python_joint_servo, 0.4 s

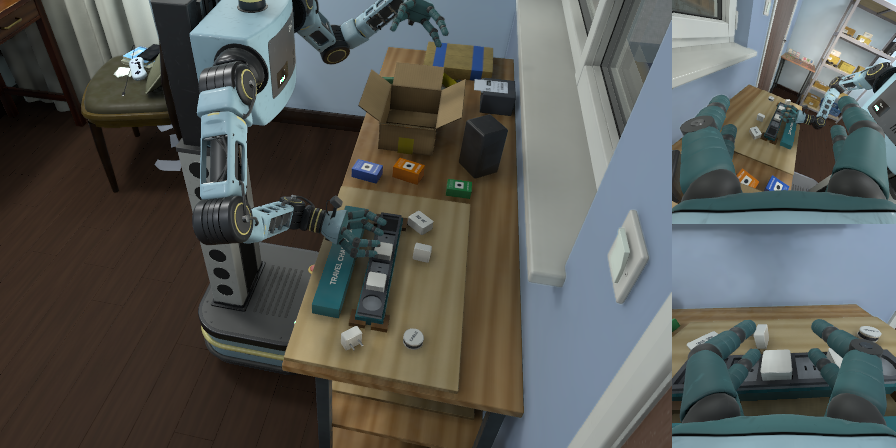R joints 18 59 -91 116 -67 -79 -149, 395 -226 109, 99 -4 -14, -4 -100 0, 57, tips 19 -37 131, 19 36 131, -19 37 131, -19 -36 131. L joints 12 38 22 111 -60 92 -118, 416 232 432, 15 -98 -14, -92 -19 33, 112, tips 19 64 131, 19 -65 131, -19 -65 131, -19 65 131. Torso joints 692. Base. Camera 500 -1156 1045, -16 71 -69, 98 22 0
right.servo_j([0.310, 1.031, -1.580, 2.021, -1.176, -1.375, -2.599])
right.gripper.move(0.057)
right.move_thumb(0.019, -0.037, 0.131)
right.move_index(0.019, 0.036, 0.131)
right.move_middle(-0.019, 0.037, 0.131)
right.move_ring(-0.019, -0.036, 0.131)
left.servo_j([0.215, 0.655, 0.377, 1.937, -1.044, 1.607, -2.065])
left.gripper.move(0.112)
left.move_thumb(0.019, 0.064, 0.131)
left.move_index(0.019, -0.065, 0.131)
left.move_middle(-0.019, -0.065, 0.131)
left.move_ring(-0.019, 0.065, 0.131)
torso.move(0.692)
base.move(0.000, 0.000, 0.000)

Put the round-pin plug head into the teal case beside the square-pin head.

right.servo_j([0.299, 1.248, -1.468, 2.254, -0.875, -1.478, -2.603])
right.gripper.move(0.046)
right.move_thumb(0.019, -0.034, 0.131)
right.move_index(0.019, 0.034, 0.131)
right.move_middle(-0.019, 0.034, 0.131)
right.move_ring(-0.019, -0.034, 0.131)
left.servo_j([0.150, 0.681, 0.139, 2.106, -1.425, 1.413, -1.979])
left.gripper.move(0.076)
left.move_thumb(0.019, 0.044, 0.131)
left.move_index(0.019, -0.045, 0.131)
left.move_middle(-0.019, -0.045, 0.131)
left.move_ring(-0.019, 0.045, 0.131)
